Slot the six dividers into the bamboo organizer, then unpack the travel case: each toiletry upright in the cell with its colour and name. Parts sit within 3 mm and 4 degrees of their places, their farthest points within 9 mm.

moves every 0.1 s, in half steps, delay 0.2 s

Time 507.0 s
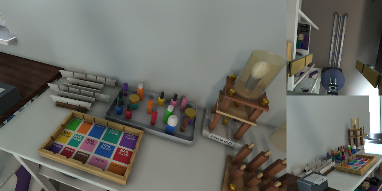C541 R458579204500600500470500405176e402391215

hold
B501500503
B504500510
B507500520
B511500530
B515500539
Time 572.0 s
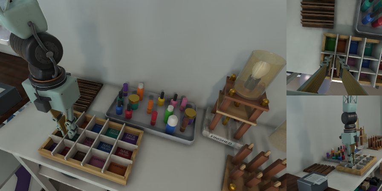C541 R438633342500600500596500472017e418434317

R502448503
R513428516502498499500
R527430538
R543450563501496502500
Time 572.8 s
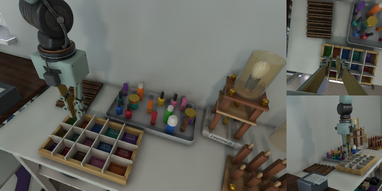C541 R448616357500600501597501475017e414429312

R565494593506494498500
R563494593506496498500
R564496592505496497500
R563496593507496496500
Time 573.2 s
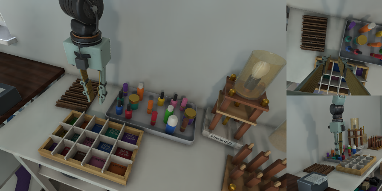C541 R462614377499600502598501478035e420437319

R563496593508496497500
R565498593508496497500
R563502590507496496500
R551510572507496496500
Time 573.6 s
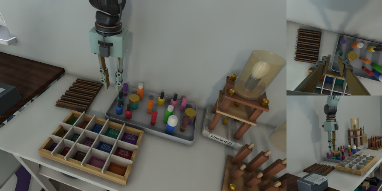C541 R475613397499600504598501482035e425448327

R534516549
R519514526
R505510508
R500504500
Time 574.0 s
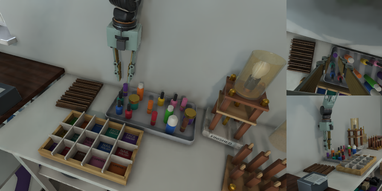C541 R485615411500600505599501484035e429457333

hold
hold
hold
R500518500
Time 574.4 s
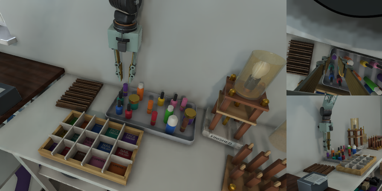C541 R485616411501600507599500484035e429456332

R500538500
R501548502
R500542500
R500528500
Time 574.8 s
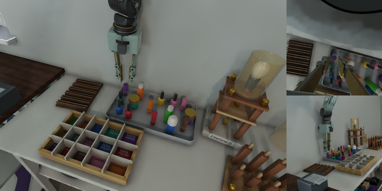C541 R485621411501600507599500484035e431460335

R500516500
R500508500
hold
hold
